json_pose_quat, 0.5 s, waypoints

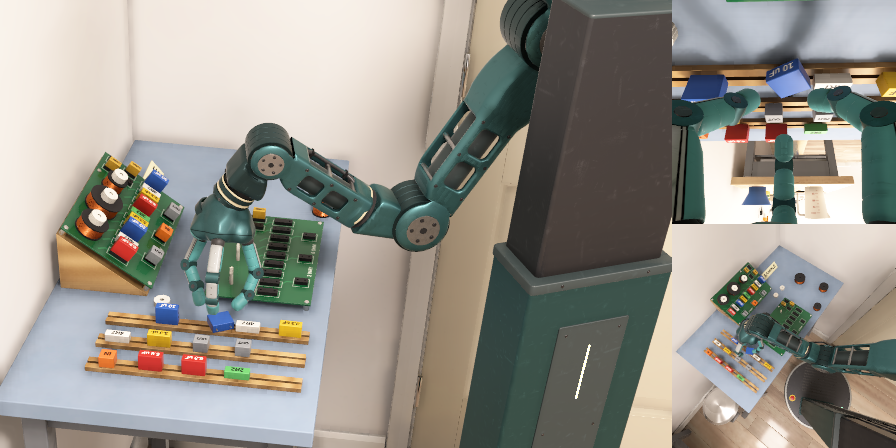R 98 473 57, -39 18 -90, -78 -58 22, 47, tips 0 -32 152, 28 16 152, -27 16 152. Base. Camera -1089 795 949, 79 -33 -52, -35 -93 7
{"arm": {"position": [0.098, 0.473, 0.057], "rotation": [0.011, 0.862, -0.456, -0.220], "gripper": 0.047, "thumb": [0.000, -0.032, 0.152], "index": [0.028, 0.016, 0.152], "middle": [-0.027, 0.016, 0.152]}, "base": [0.000, 0.000, 0.000]}

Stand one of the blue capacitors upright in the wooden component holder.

{"arm": {"position": [0.100, 0.467, 0.060], "rotation": [0.064, 0.939, -0.243, -0.233], "middle": [-0.028, 0.016, 0.152]}, "base": [0.000, 0.000, 0.001]}
